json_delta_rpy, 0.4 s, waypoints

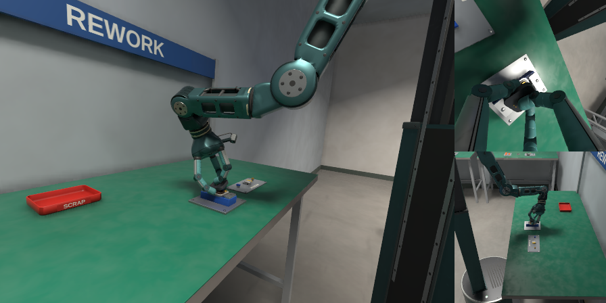R 361 -104 851, -45 20 -87, -4 97 25, 30, tips 0 -28 152, -10 -6 128, -25 15 152. Base. Camera 270 466 1036, 14 -98 -15, -99 -15 7

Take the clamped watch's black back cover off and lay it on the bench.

{"arm": {"position": {"x": -0.9, "y": 0.0, "z": 11.9}, "rotation": {"roll": 0.0, "pitch": 0.2, "yaw": 0.1}, "grip": 0.00, "thumb": {"thumb_x": 0.0, "thumb_y": 30.3, "thumb_z": -15.3}, "index": {"index_x": 8.3, "index_y": 4.9, "index_z": 11.4}, "middle": {"middle_x": 38.2, "middle_y": -22.2, "middle_z": -27.2}}, "base": {"forward": 0.1, "left": 0.0, "turn_left": 0.0}}
